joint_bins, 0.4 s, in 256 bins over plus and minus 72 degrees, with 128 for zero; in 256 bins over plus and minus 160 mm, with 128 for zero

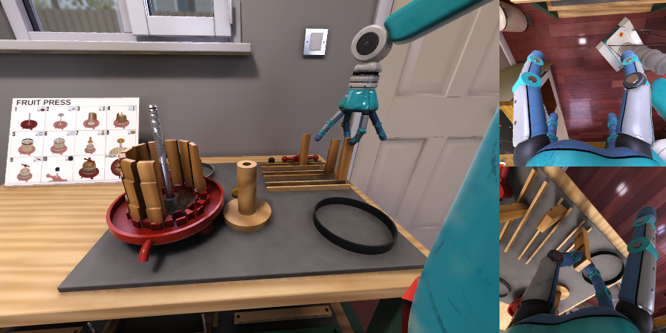R joints 74 116 -99 107 104 -63 -137, 288 -604 158, 0 0 -100, -73 68 0, 6, tips 0 -10 122, 89 0 115, 0 9 122, -89 0 114. L joints 91 71 -51 103 -69 113 -32, 411 289 403, 0 0 -100, 0 -100 0, 126, tips 0 73 123, 73 0 123, 0 -73 123, -73 0 123. Torso joints 431. Base. Head -46 24. Camera 141 -67 298, 63 -66 -41, -72 -70 0

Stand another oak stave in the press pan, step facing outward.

133 120 139 131 128 120 179 0 128 128 128 125 128 129 128 128 128 134 128 131 128 128 128 128 128 128 128 255 128 128 128 128 128 128 128 128 128 128 128 128 128 128 128 128 128 128
